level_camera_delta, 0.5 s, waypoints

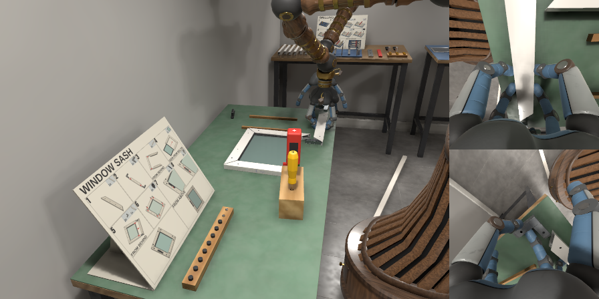R 458 621 1640, 1 100 0, -32 0 -95, 13, tips 0 -16 178, 116 0 177, 0 16 178, -117 0 176. L 407 637 1427, -1 100 -3, -91 -2 -40, 48, tips 0 35 178, 34 -5 177, 5 -32 176, -35 4 176. Base. Camera 653, -3 46 89, 100 6 0

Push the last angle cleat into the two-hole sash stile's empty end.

R490513485498494499487t500512493i501500499m500482489r500500500 L500501500499500500485t500487495i482509492m492516493r515492494 B500500500
